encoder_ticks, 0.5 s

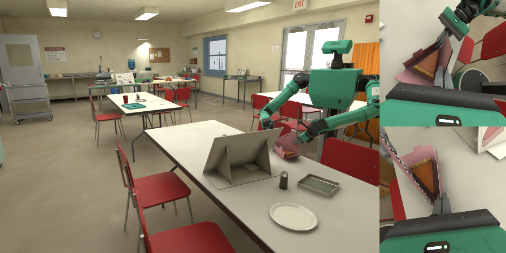R joints 35 32 -41 84 -118 52 -25, 706 -158 773, 46 54 -70, 77 -64 0, 1. L joints 75 15 -91 54 -51 63 -67, 699 -27 849, -19 -70 -68, -98 7 20, 2. Torso joints 621. Base. Camera 2226 509 1394, -69 -67 -27, -69 72 -2
2449,2407,1576,3007,703,2639,1767,1,2900,2221,1008,2663,1467,2768,1288,2,621,0,0,2048

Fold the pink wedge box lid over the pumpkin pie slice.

2449,2405,1573,3000,704,2639,1761,0,2901,2241,996,2700,1450,2701,1355,43,621,0,0,2048
